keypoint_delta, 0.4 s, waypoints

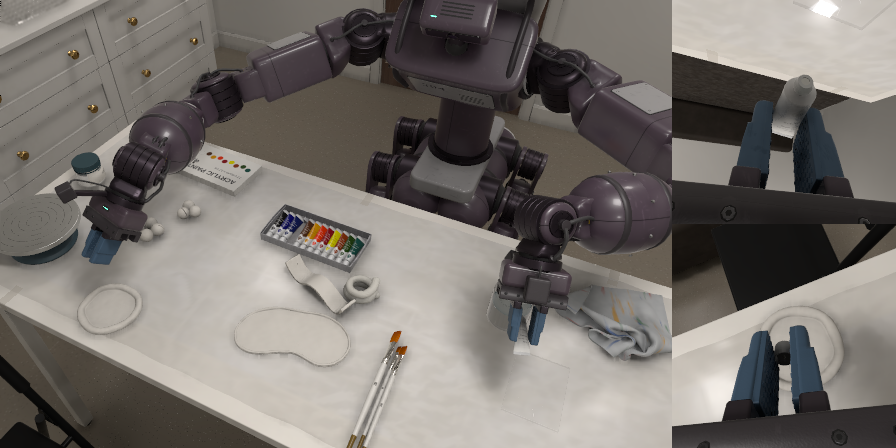R -420 705 653, -45 70 -56, -78 -1 63, 13. L 286 691 479, -14 79 -59, 97 0 -24, 19. Camera 849, 0 69 72, 100 0 0

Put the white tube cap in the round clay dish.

R499505498498501504505501499 L504513494497504508506504506
